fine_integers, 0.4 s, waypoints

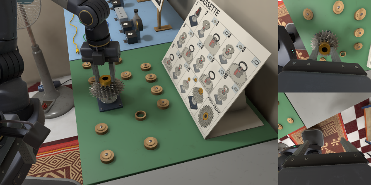R 372 -298 246, 0 0 -100, 0 -100 0, 110. L 410 188 106, 0 0 -100, 100 1 0, 40. Base. Camera 634 -540 665, -12 76 -64, 99 10 -7
37250,-29758,24571,-31406,-1,30,11000,41046,18797,10627,22076,22342,-85,3967,0,0,0

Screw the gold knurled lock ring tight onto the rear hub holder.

37284,-29727,24566,-31413,-2,17,11000,41267,19009,10669,29592,10379,141,2990,3,-5,-2
